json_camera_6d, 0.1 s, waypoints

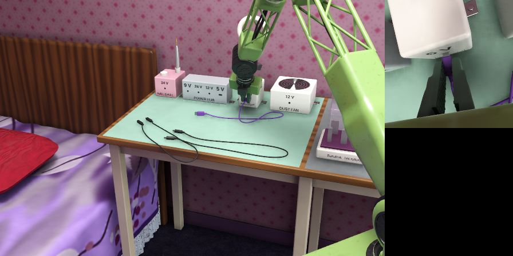R 206 -103 1796, 12 54 84, 92 26 -30, 12. Camera 737, -3 -90 -44
{"arm": {"position": [0.206, -0.103, 1.796], "rotation": [0.380, -0.802, 0.461, 0.918, 0.263, -0.298], "gripper": 0.012}}

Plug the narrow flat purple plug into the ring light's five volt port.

{"arm": {"position": [0.208, -0.104, 1.798], "rotation": [0.319, -0.815, 0.484, 0.928, 0.166, -0.332], "gripper": 0.000}}
